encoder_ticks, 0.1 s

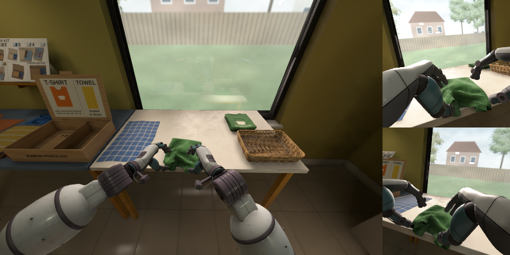R joints 34 17 -23 130 8 -56 40, 652 2 88, 43 50 -76, 88 -2 48, 63, tips 21 16 153, 30 100 154, 5 100 154. L joints 46 54 -37 128 12 -40 72, 670 126 83, 40 -50 -77, -89 1 -46, 64, tips 21 -16 153, 30 -100 155, 6 -100 155. Torso joints 413. Base. Head 0 35. Camera 232 0 582, 82 0 -57, 0 -100 0
2438,2240,1781,3531,2135,1413,2502,63,21,16,153,30,100,154,5,100,154,2574,2659,1629,3509,2182,1594,2868,64,21,-16,153,30,-100,155,6,-100,155,413,0,0,2048,2048,2445

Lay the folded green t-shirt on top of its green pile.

2433,2236,1780,3528,2121,1419,2501,82,21,5,153,30,110,154,5,111,154,2569,2652,1631,3507,2168,1590,2868,82,21,-5,153,30,-111,155,6,-111,155,413,0,0,2048,2047,2445
